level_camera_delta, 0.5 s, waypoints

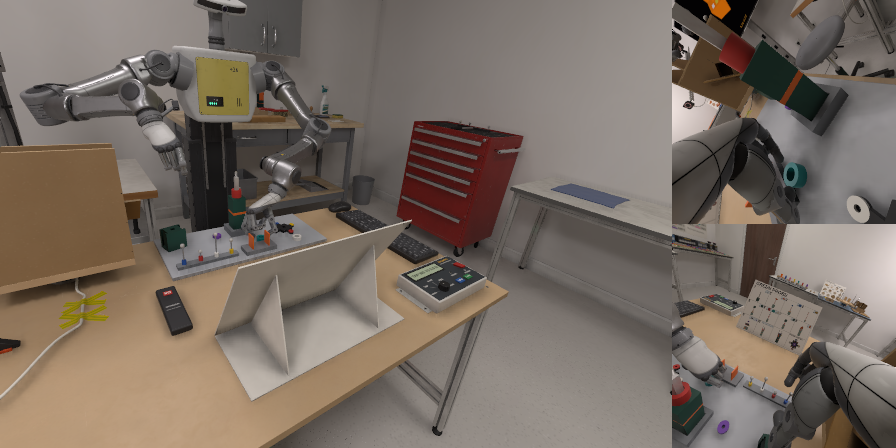R -423 303 932, 21 97 15, 60 0 -80, 22, tips 15 24 122, 17 77 123, 7 47 80, -11 43 71. L -205 521 990, 16 94 -30, 89 0 46, 22, tips 15 -24 122, 17 -77 124, 7 -47 80, -11 -43 71. Base. Camera 557, 4 42 91, 100 -10 0

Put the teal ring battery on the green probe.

R500500500500500500501t500500500i500500500m500500499r500500499 L499517502500500500499t500499500i500501500m500500500r500500500 B500500500
